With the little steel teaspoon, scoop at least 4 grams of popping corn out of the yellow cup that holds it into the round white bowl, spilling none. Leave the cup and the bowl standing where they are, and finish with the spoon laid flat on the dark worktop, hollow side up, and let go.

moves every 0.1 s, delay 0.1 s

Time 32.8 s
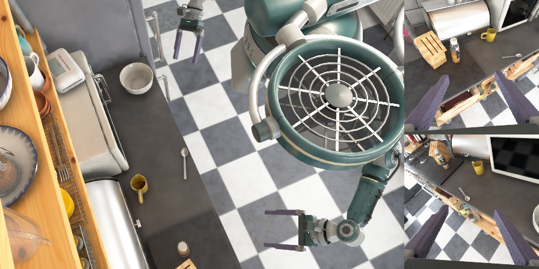C566 R488767443480558421420537547080e549711478 L551762291422561514508487599080e619708332

hold
R500500499
R501500497499501499500
R502501493497502497500
R503502488496504495500
R503502482494506493500
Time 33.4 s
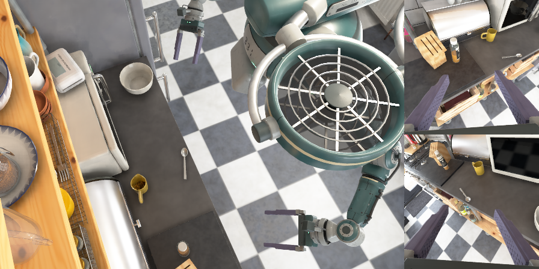C566 R488767442480557420421539547080e550711478 L551762292422561514508487599080e619708332

R504502476492508491500
R504501471490509489500
R505500465488510487500e508511480
R505499460486510486500e509512476
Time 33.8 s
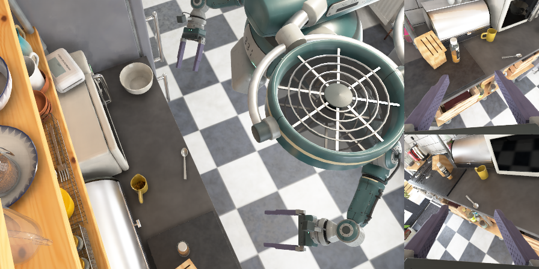C566 R490768433479551416432554550080e552713474 L551762292422561514508487599080e619708332

R501501453488510487500e507512473
R490511455499505498500
R478522466513497513500
R468526480524490526500
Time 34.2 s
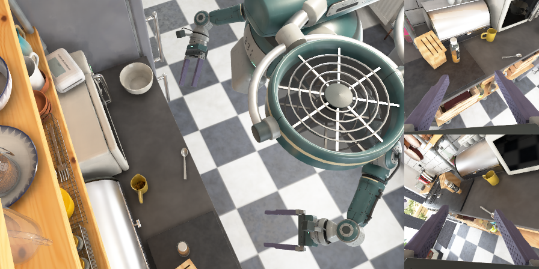C566 R489770413474544414445566551080e553719461 L551762291422561514507487599080e619708332

R461523488530487532500
R454516490532486537500e480505493
R448506490533484542500e479504493
R443493488534482547500e478503492
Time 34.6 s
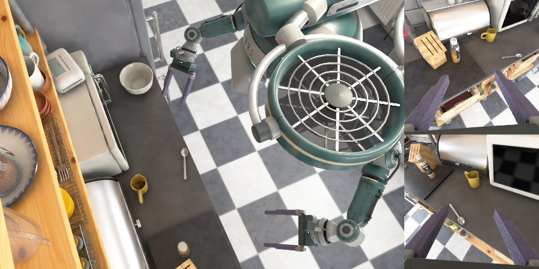C566 R472779408463562430416510553080e544722458 L551762292422561514507487599080e619708332

R439478484534481551500e477502490
R436461477535480555500e476501489
R439444469536479559500e475500488
R447427460535478564500
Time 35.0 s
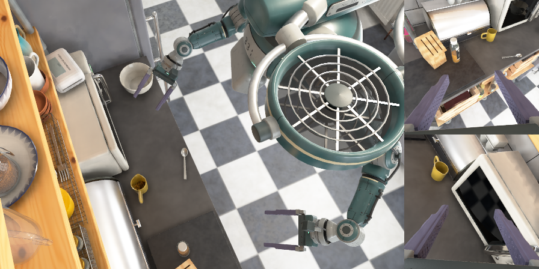C566 R447768399436554445429432516080e534722453 L551762292422561514508487599080e619708332

R461413450532479566500
R479403439523482563500
R500396426509482558500
R524396418496478550500e472493480
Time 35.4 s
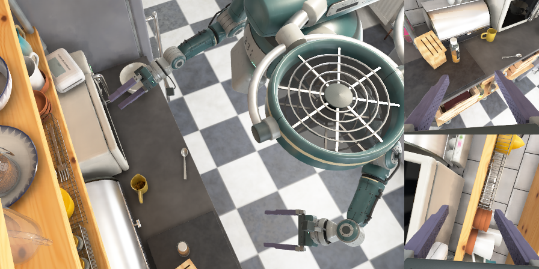C566 R434738381421516440501403474080e527721449 L551762292422561514508487599080e619708332

R550400416491472546500e472491477
R578409414491464544500e473489475
R600427421495459543500e474486475
R611456437500458539500e476484477
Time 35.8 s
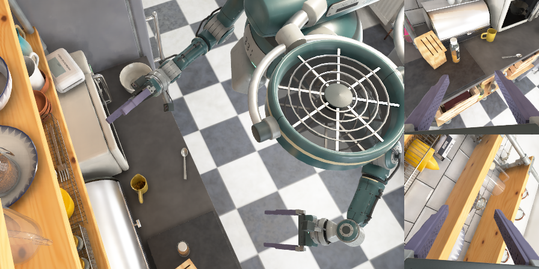C566 R452697348455465418567426495080e516718439 L551762291422561514508487599080e619708332

R618482451506455538500e477482477
R617508467513455537500e478480478
R605533483519457535500e479479479
R588552496526460532500e481478478
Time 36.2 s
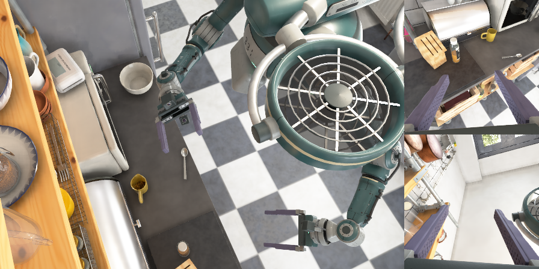C566 R498687327529466411586469540080e507712430 L551762291422561514508487599080e619708332

R566565506532466530500e483477476
R543570514536473529500e486476476
R520570520538480528500e489475477
R500567526539486529500e491475477
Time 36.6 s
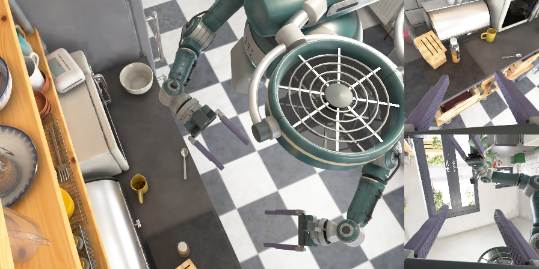C566 R527711329572521434569480569080e501703421 L551762291422561514508487599080e619708332

R482559530538492530500e492476479
R468549532535497530500e493477482
R459537531532501530500e496479484
R454526530529503530500e498479485
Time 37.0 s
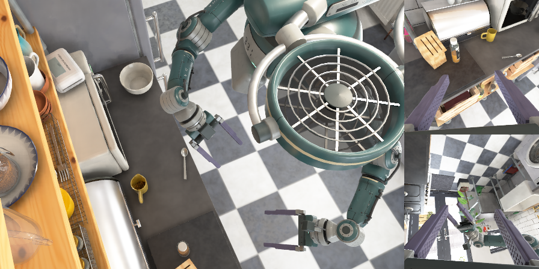C566 R520738342554580473571473564080e497692411 L551762292422561514508487599080e619708332

R454515528525505528500e499482487
R454507525521507526500e500485489
R458501522517507524500
R463497518514507521500
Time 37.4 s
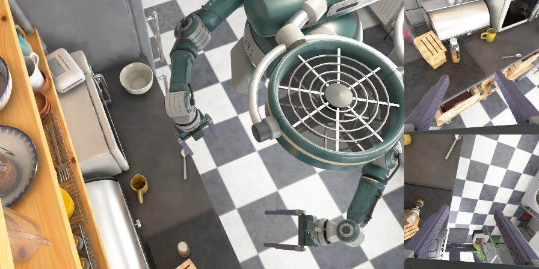C566 R503743351523597498583482552080e497687408 L551762292422561514508487599080e619708332

R469494515511506517500
R476493511508505513500
R484494508505504510500
R491497504503502506500
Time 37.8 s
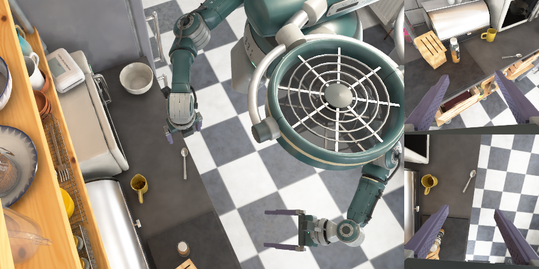C566 R489741358496599514591498542080e497681405 L551762291422561514508487599080e619708332

hold
R499500500
hold
hold
hold
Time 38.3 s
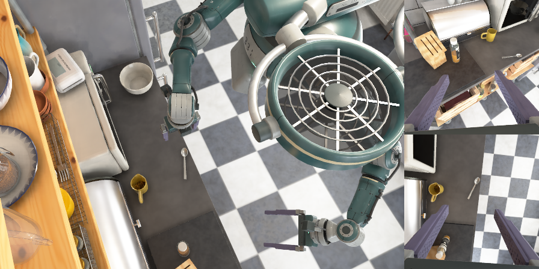C566 R487740359493599516591500541080e497681405 L551762292422561514508487599080e619708332

L500501500
R500503500e502506499 L500503500e500503500
R500507500e502510499 L500507500e500507500
R501512500e501513499 L500511500e500512500
R500515500e500515499 L500515500e500516500
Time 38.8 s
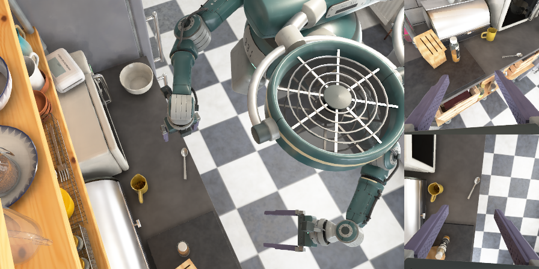C566 R487743359493599516591500541080e497684405 L551765291422561514508487599080e618710332

R500518500e500518499 L500518500e501519500
R500522500e500521500 L500522500e500522500
R500525500e501523500 L500525500e499523500
R500527500e501524500 L500527500e498523500
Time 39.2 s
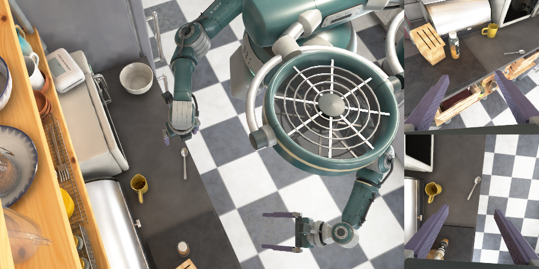C566 R487752359493599516591500541080e497693405 L551774291422561514508487599080e618719332

R500525500e501523499 L500525500e499523500
R501523500e500523500 L500523500e500522500
R500521500e500522500 L500521500e501522500
R500523500e500522500 L500523500e500522500
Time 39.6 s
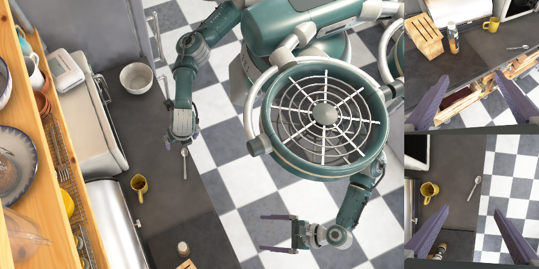C566 R487760359493599516591500541080e498700405 L551782292422561514508487599080e618726332

R500522500e500522499 L500522500e500522500
R500522500e501522499 L500522500e500522500
R500520500e500521499 L501520500e501521500
R500522500e500521500 L501522500e500522500
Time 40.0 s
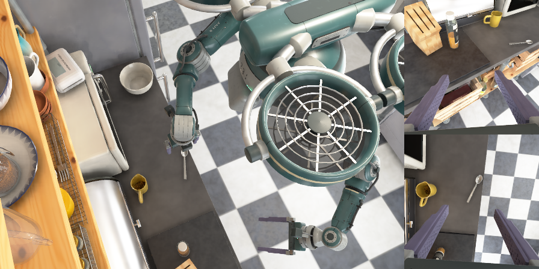C566 R487770359493599516591500541080e498711405 L551792292422561514508487599080e618737332

R500522500e500521500 L500522500e500522500
R500521500e500521499 L500522500e500522500
R500520500e500522499 L500521500e501522500
R500522500e500523499 L500522500e500523500
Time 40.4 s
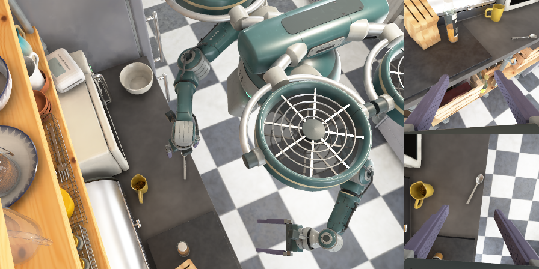C566 R487779359493599516591500541080e498720405 L551801292422561514508487599080e618746332

R500523500e500523500 L500522500e500522500
R500522500e500522499 L500522500e500522500
R500522500e500522499 L500522500e500522500
R500522500e500522499 L500522500e500522500
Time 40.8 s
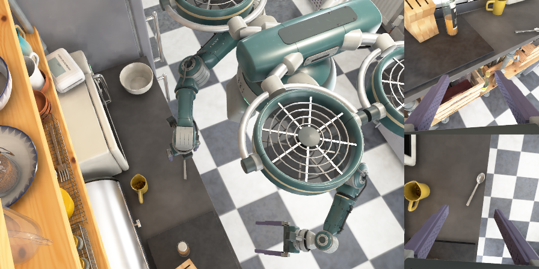C566 R487787359493599516591500541080e498727405 L551809292422561514508487599080e618753332

R500522500e500522500 L500522500e500522500
R500522500e500521500 L500522500e500522500
R500522500e500522500 L500522500e500522500
R500521500e500521500 L500521500e501521500
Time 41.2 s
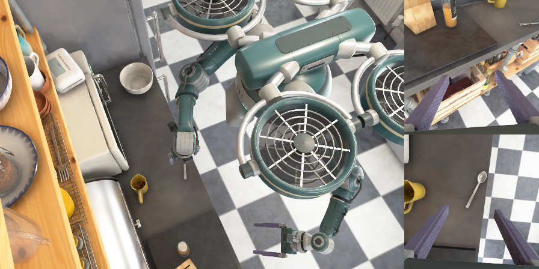C566 R487797359493599516591500541080e498738405 L551819292422561514508487599080e618764332

R500521500e500522499 L500521500e500522500
R500522500e500522499 L500522500e500522500
R500522500e500522500 L500522500e500522500
R500522500e500522500 L500522500e500522500
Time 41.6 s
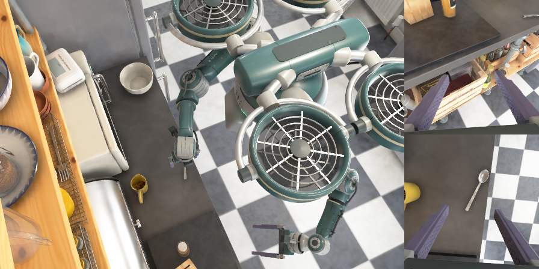C566 R487805359493599516591500541080e498744405 L551827292422561514508487599080e618770332

R500522500e500522500 L500522500e500522500
R500521500e500522500 L500521500e500522500
R500522500e500522499 L500522500e500522500
R500521500e500521499 L500521500e501522500
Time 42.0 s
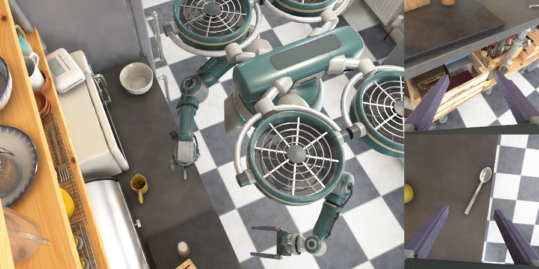C566 R487814359493599516591500541080e498753405 L551836292422561514508487599080e618779332

R500522500e500521500 L500522500e500522500
R500522500e500522500 L500522500e500522500
R500521500e500522500 L500521500e501521500
R500517500e499520500 L500518500e502520500
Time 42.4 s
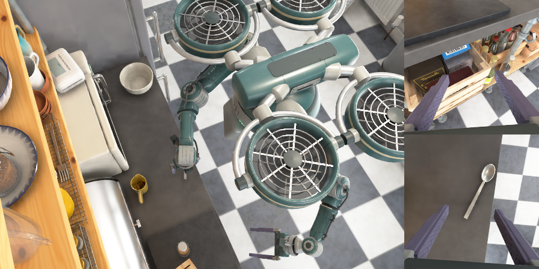C566 R487823359493599516591500541080e498762405 L551845292422561514508487599080e618788332

R500513500e499516500 L500513500e503517500
R500510500e500512500 L500510500e501512500
R500506501e500507500 L500506500e500507500
hold
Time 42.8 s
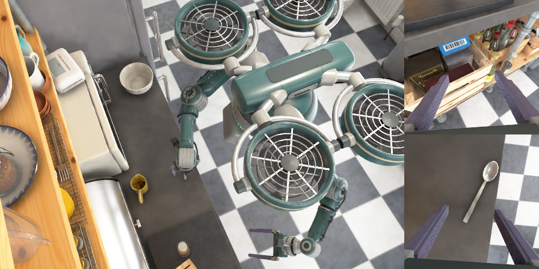C566 R487828359493599515591500541080e497770405 L551850292422561514508487599080e619796332

hold
R500501500
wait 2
R500500500500500500460
R500502500500500500460
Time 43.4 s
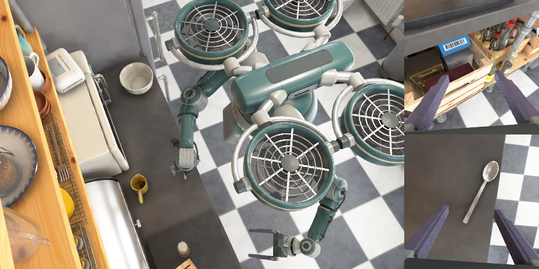C566 R487828359493599516591500541080e497770405 L551850292422561514508487599080e619796332

R500503500500501500460
R500505500501501500460
R500506500501500500463
R500506500
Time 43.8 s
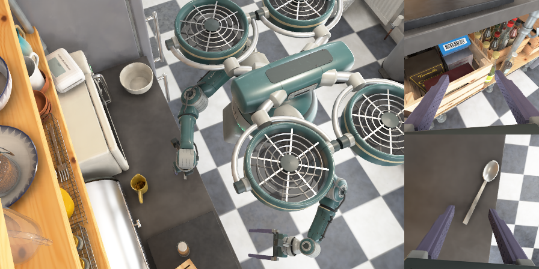C566 R487830359493598517592500540051e498770404 L551850292422561514508487599080e618796332

R500506500
R500506500
R500506500
R500506501
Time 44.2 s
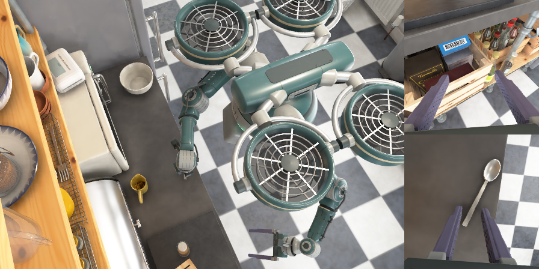C566 R487832359493598516591500540032e498771404 L551850292422561514508487599080e618796332

R500506500
R500505500
R500505500
R500505500500501500500
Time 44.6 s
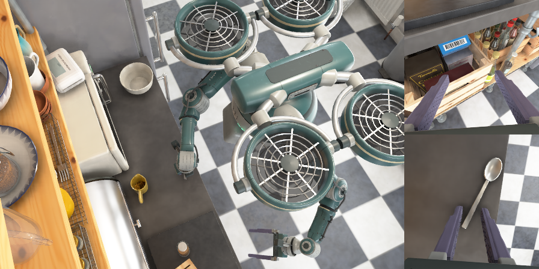C566 R487834359493598516591500540032e499772404 L551850292422561514508487599080e618796332

R500504500
R500503500
R500503500
R500500500
hold
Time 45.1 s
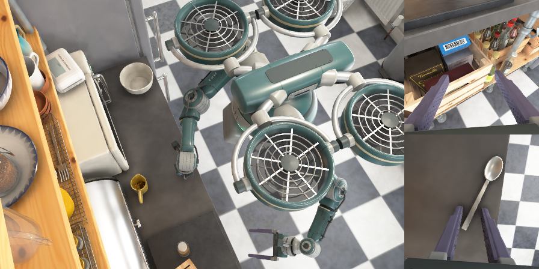C566 R487835359493598517592500540031e499773404 L551850292422561514508487599080e618796332

hold
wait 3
R500499501499499501500
R500499502499499501468
hold
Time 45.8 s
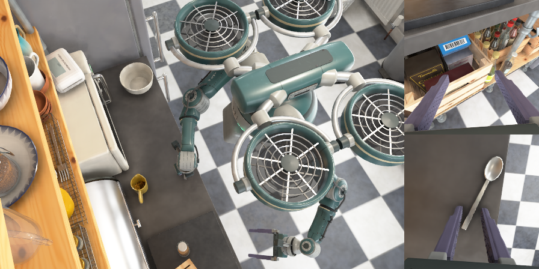C566 R487835359492598516592501540032e499773405 L551850292422561514508487599080e618796332

hold
hold
hold
hold
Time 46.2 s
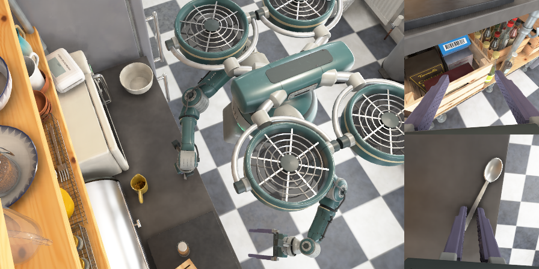C566 R487835360492598516591501540009e498773405 L551850292422561514508487599080e618796332

hold
hold
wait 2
R499493504497498498500
R498486509494495497500
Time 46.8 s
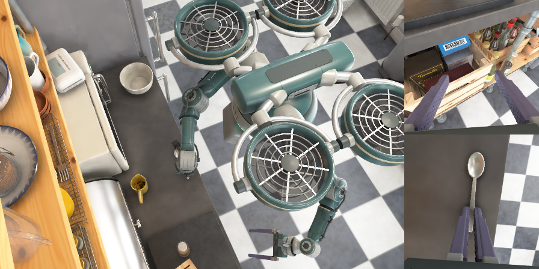C566 R487834360493599514591500541007e497773407 L551850291422561514508487599080e618796332

R496482518490492495500
R497483524489488493500
R498489519492479494500
R499496508497470497500
